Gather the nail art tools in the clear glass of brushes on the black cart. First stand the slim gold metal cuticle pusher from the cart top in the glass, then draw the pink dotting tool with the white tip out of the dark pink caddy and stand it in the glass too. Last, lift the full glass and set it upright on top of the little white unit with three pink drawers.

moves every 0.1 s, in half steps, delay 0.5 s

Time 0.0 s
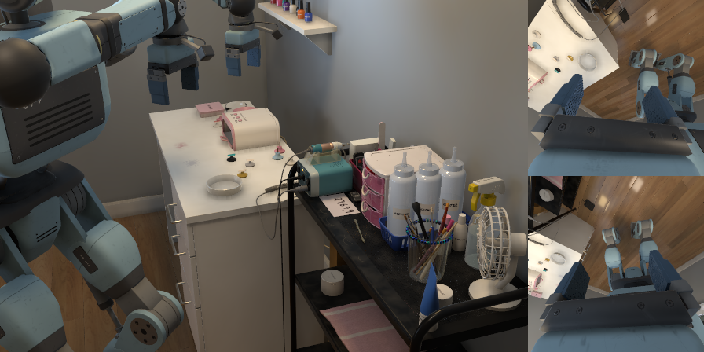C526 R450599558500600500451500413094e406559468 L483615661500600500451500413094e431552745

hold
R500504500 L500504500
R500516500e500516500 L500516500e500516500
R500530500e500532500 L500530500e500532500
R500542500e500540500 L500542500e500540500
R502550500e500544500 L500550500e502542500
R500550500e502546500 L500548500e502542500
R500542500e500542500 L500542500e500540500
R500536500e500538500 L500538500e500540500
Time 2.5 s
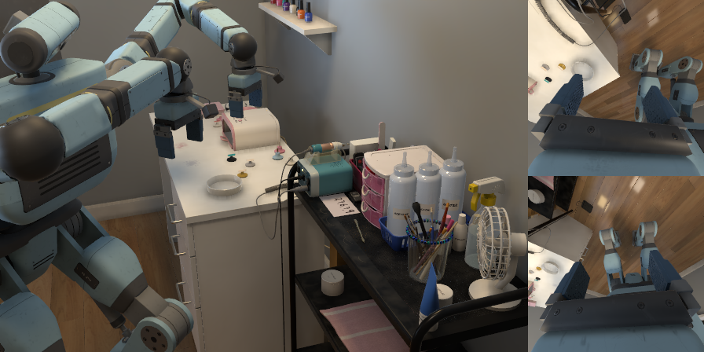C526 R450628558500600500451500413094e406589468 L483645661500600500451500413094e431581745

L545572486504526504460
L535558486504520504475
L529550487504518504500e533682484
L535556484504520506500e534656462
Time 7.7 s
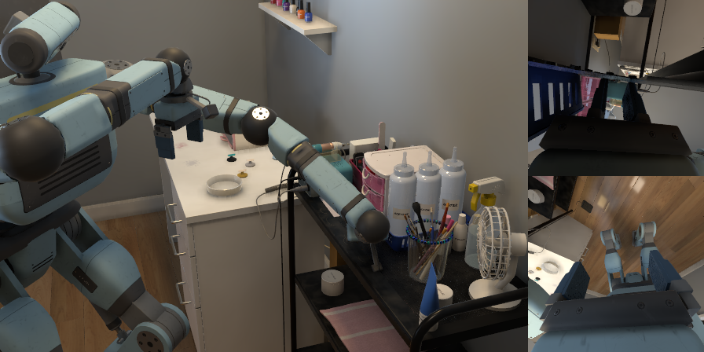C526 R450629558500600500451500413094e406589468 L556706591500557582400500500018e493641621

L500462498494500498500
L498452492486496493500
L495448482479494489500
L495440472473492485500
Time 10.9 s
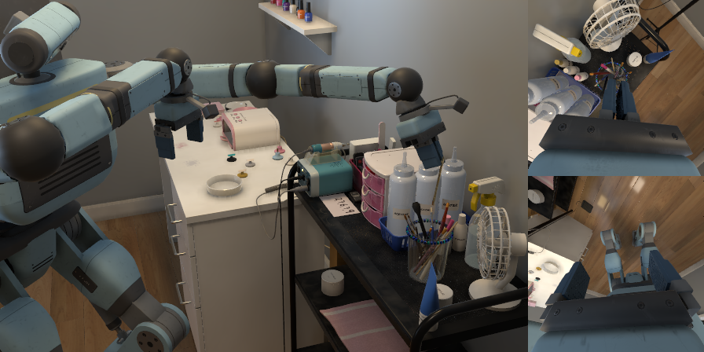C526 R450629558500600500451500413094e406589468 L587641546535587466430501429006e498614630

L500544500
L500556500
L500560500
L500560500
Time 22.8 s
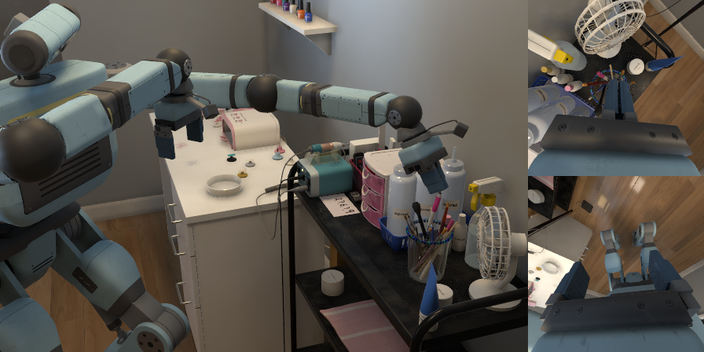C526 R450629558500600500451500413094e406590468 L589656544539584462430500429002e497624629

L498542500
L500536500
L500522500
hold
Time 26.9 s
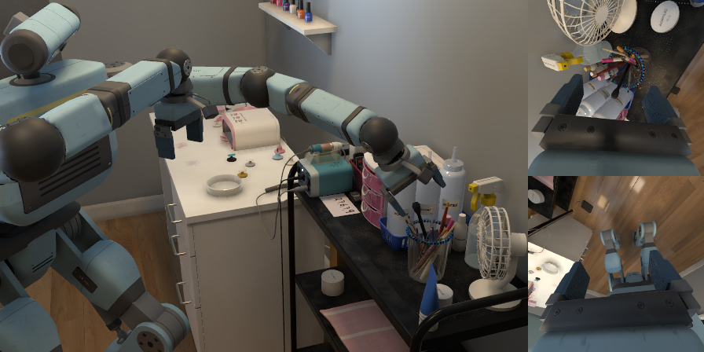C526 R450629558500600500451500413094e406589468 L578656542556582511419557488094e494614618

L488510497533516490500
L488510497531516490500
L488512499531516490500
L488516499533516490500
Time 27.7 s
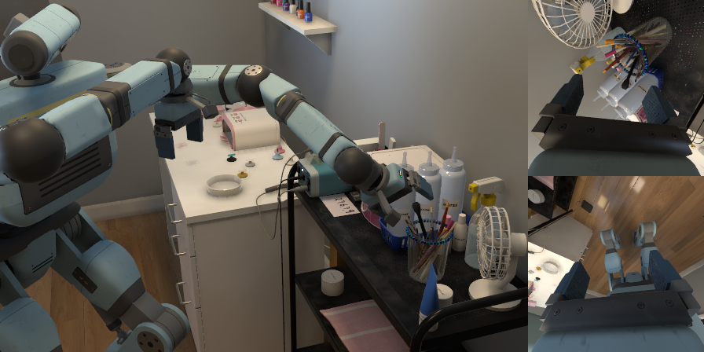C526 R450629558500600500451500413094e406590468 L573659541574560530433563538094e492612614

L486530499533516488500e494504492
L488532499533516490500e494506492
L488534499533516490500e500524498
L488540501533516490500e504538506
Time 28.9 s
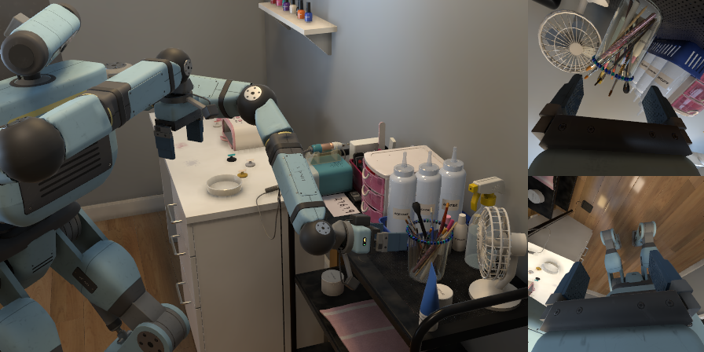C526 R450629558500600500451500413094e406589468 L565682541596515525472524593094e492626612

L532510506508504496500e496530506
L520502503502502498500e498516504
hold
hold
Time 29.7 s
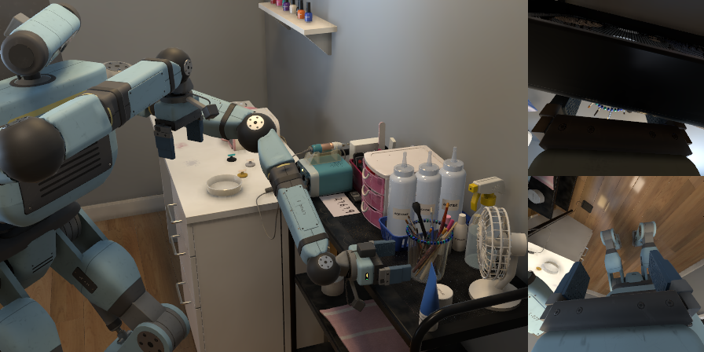C526 R450629558500600500451500413094e406589468 L572696544599500514486500599094e490643615

L538500506
L536500506
L534500506
L534500504
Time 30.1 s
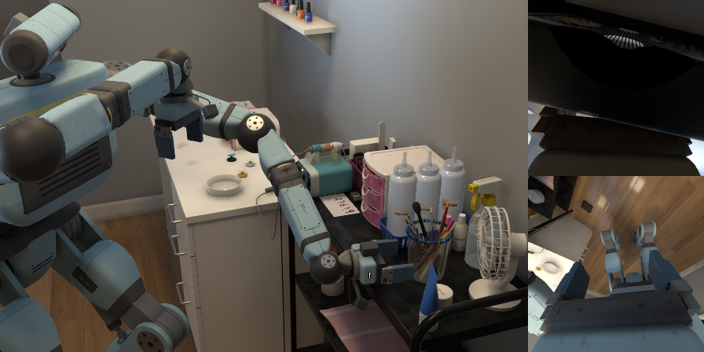C526 R450629558500600500451500413094e406589468 L576696545599500514486500599094e490644614

L532500504
L530500506
L526500503
L516500503
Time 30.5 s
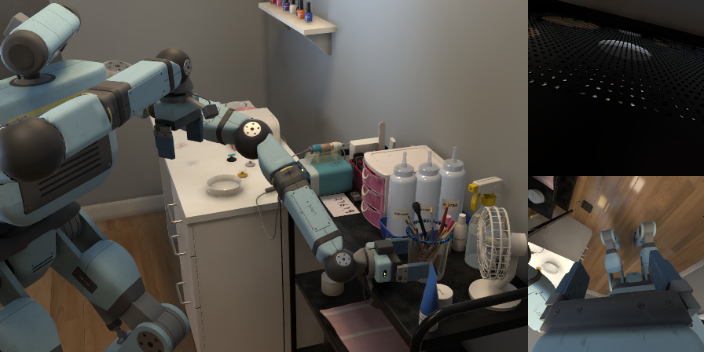C526 R450629558500600500451500413094e406589468 L584696546599500514486500599094e487647611

hold
hold
hold
L500500500500500500460
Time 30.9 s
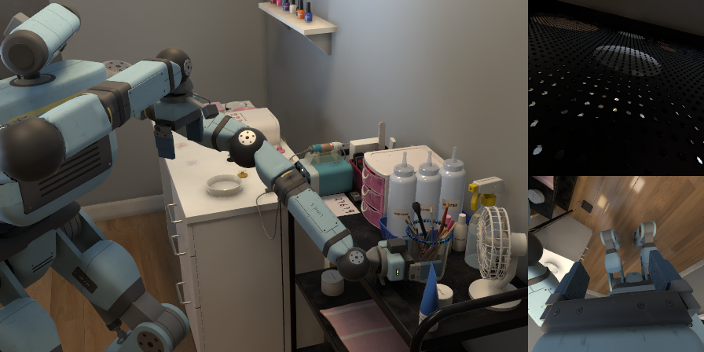C526 R450629558500600500451500413094e406589468 L591696547599500514486500599094e484652606

L500500500500500500460
L500500500500500500460
L500500500500500500460
L500500500500500500490
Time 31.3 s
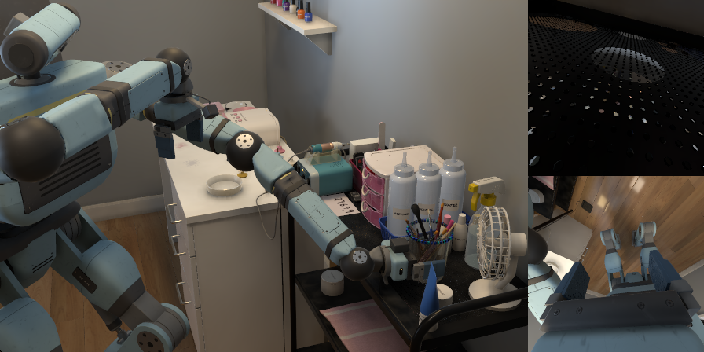C526 R450629558500600500451500413094e406589468 L591696547599500514486500599094e483652606

L500500500500500500490
L500500500500500500490
hold
hold
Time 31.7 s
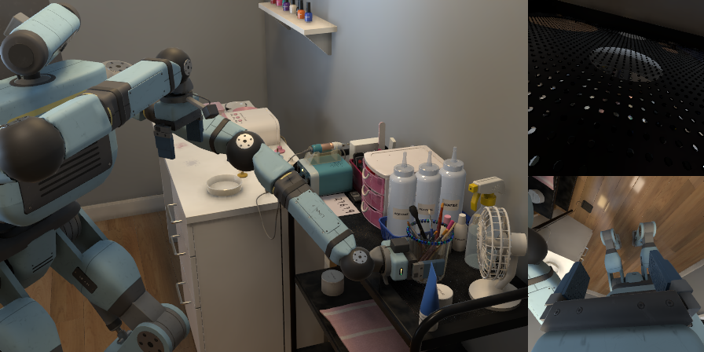C526 R450629558500600500451500413094e406589468 L591696547599500514486500599087e483652606

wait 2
L500480500
L496458502502500498500
L481440511504498494500
L461436522506496492500e545428560
L444434537504496492500e546420575
L431434548504496492500e540420586
L427434554e531426588
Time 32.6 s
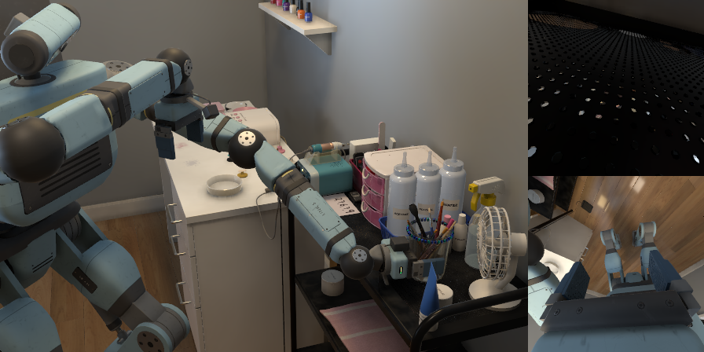C526 R450629558500600500451500413094e406589468 L591692547599500514486500599087e486648609

L427434558502498496500e524432583
L433436565e518438585
L438438569e509440589
L448438575500500498500e505446590
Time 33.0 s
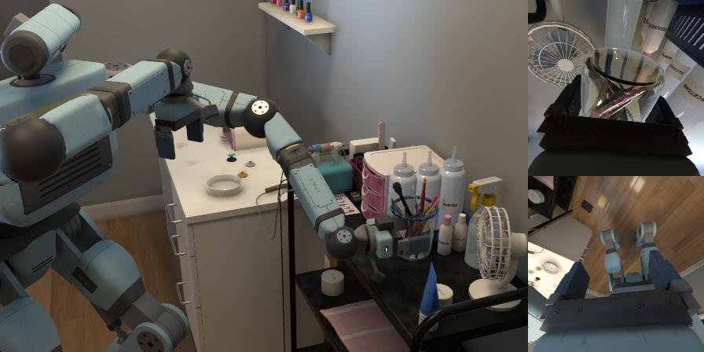C526 R450629558500600500451500413094e406589468 L579679555599494516484496599087e496631625

L458440584e499448594
L477440591e493454600
L493446594500500500500e488484618
L517450595498502500500
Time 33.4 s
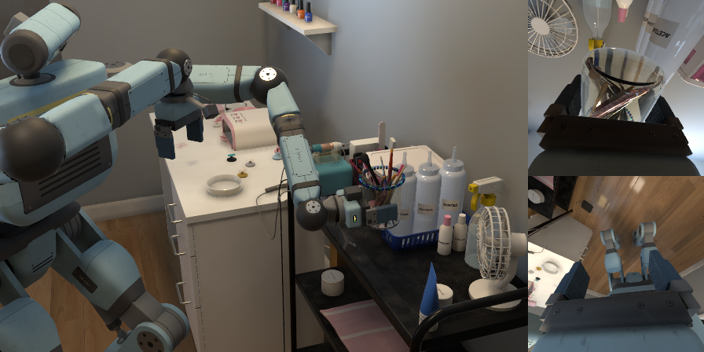C526 R450629558500600500451500413094e406590468 L564665569598492516484496599087e500617645

L537460596498502500500
L556468587498502502500
L568478580498502504500e478504573
L578488574498504504500e481522563
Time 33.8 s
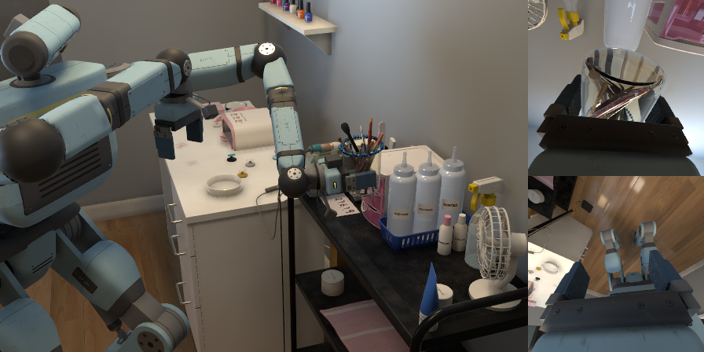C526 R450629558500600500451500413094e406589468 L558653588599492515484495599087e499609668

L585498568496504506500e486518543
L581512556496504506500
L570522542496506506500
L543534522
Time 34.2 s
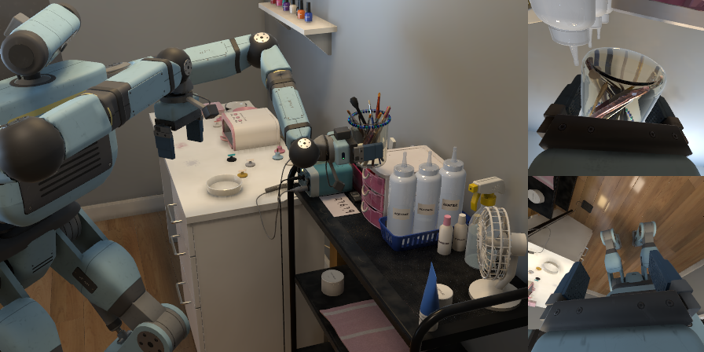C526 R450629558500600500451500413094e406589468 L569646607599494514486497599087e494608687

L518536509498502502500
L502524500
hold
L498498498
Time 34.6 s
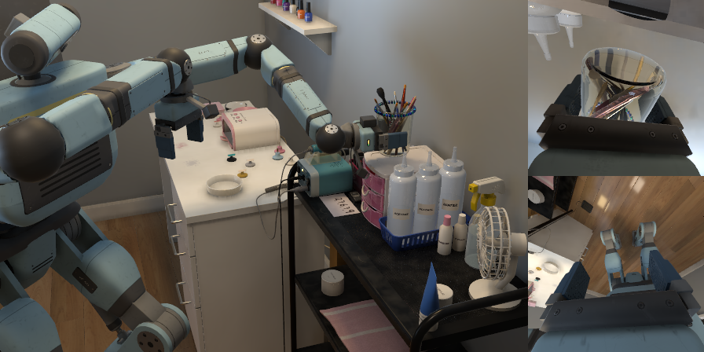C526 R450629558500600500451500413094e406589468 L587649620599499510490499599087e492612694

hold
hold
L500504498
L500506498
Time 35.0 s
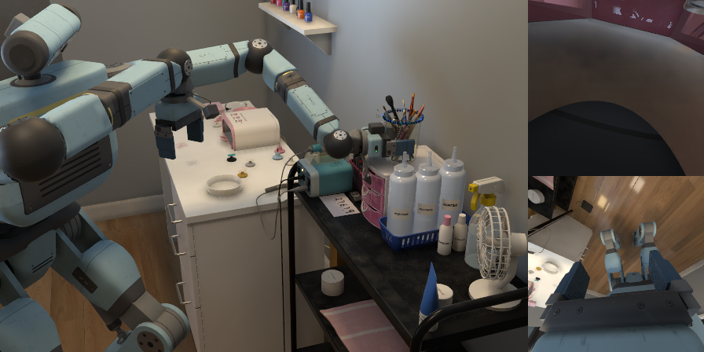C526 R450629558500600500451500413094e406589468 L589654621600500509491500600087e492614693

L500508500
L500508502
L500498500
hold
hold
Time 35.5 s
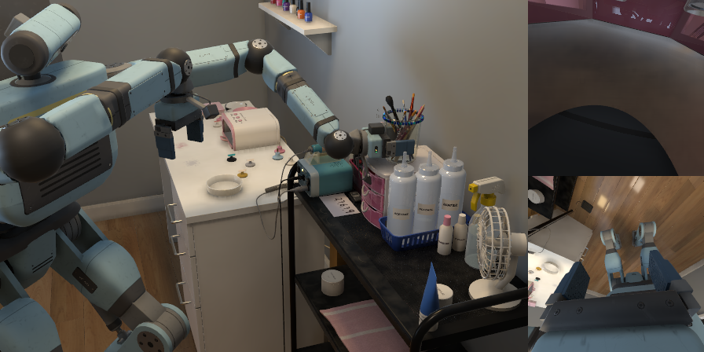C526 R450629558500600500451500413094e406589468 L589655621600500509491500600087e492614693

hold
hold
hold
L498498502500500500510
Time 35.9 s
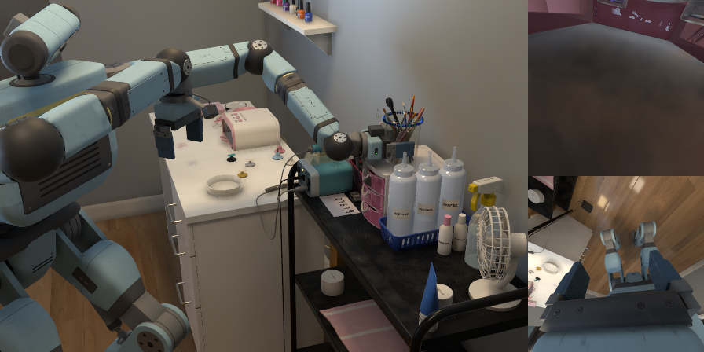C526 R450629558500600500451500413094e406589468 L589656621600500509491500600087e493615693

hold
L498500500
L486502497
L466502496
L452500496
L448498495
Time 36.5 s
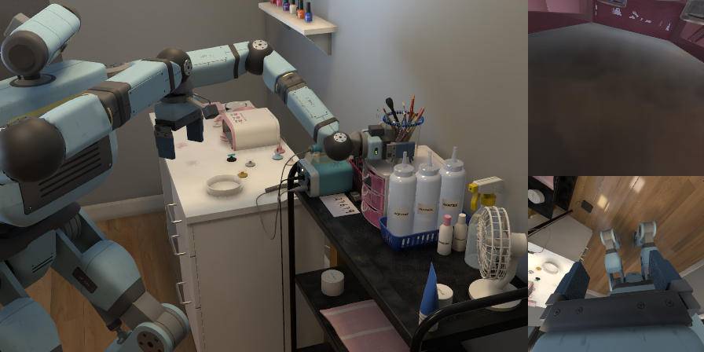C526 R450629558500600500451500413094e406589468 L589655621600500509491500600094e492615693

L448496495
L444490493
L434480495e489490521
L424472494e487484523
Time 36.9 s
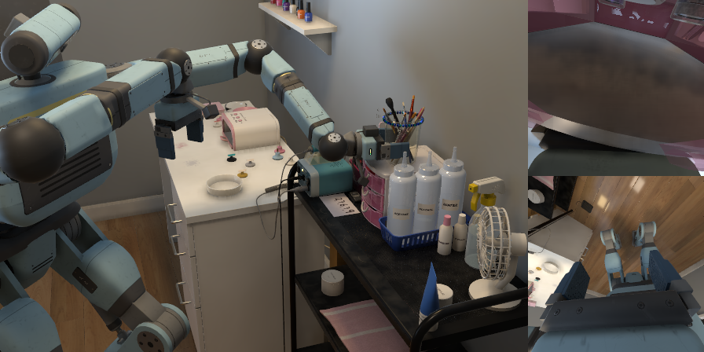C526 R450629558500600500451500413094e406589468 L583656621600500509491500600094e491615696

L428470492
L444478495
L468486496
hold
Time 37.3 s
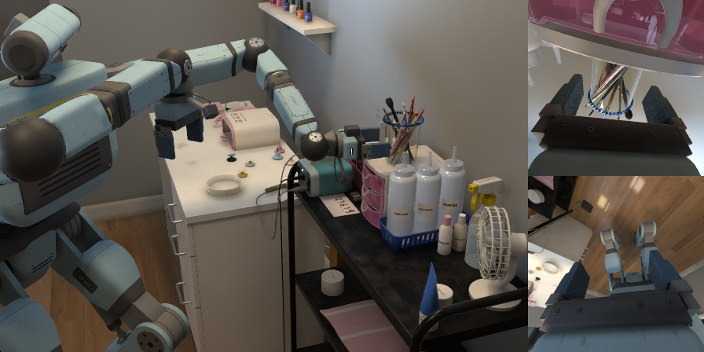C526 R450629558500600500451500413094e406589468 L570653619600500509491500600094e489614701

hold
L500500500
hold
hold
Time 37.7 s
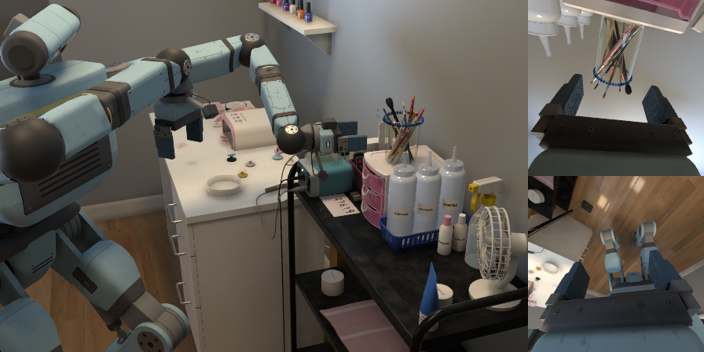C526 R450629558500600500451500413094e406589468 L557648618600500509491500600094e487612704

hold
hold
hold
hold
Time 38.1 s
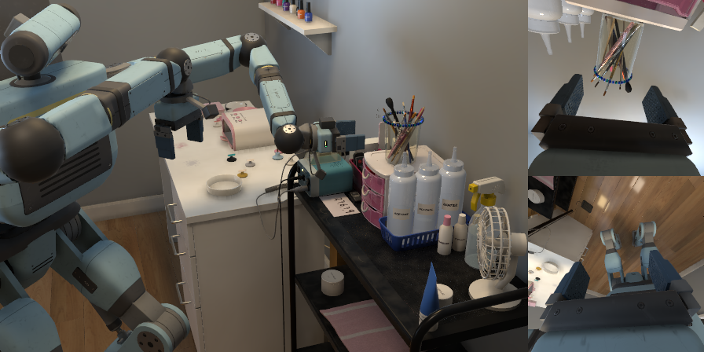C526 R450629558500600500451500413094e406589468 L557648618600500509491500600094e487612704

hold
hold
hold
hold
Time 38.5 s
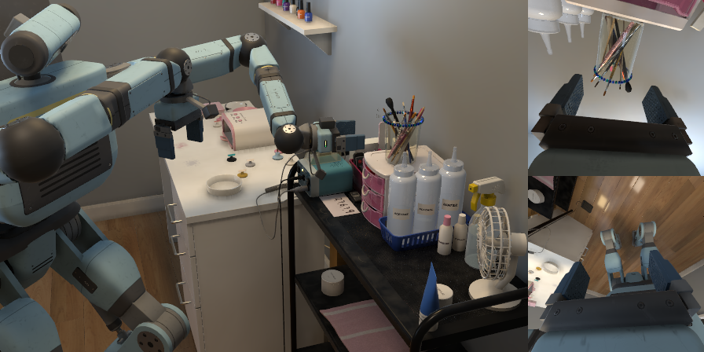C526 R450629558500600500451500413094e406589468 L557648618600500509491500600094e487612704

done
